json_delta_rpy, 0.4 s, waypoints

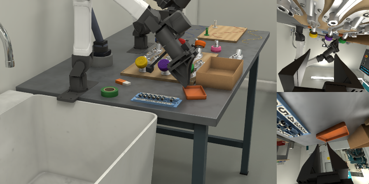R 440 -226 53, 66 -2 -75, 1 100 -3, 25. L 259 90 112, 8 -96 -27, 100 9 0, 75. Camera 862 -1666 604, -36 86 -36, 92 38 0

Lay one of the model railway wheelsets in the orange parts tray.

{"right": {"position": {"x": 19.1, "y": 34.4, "z": -15.3}, "rotation": {"roll": 1.0, "pitch": -0.5, "yaw": 0.6}, "grip": 0.31}}
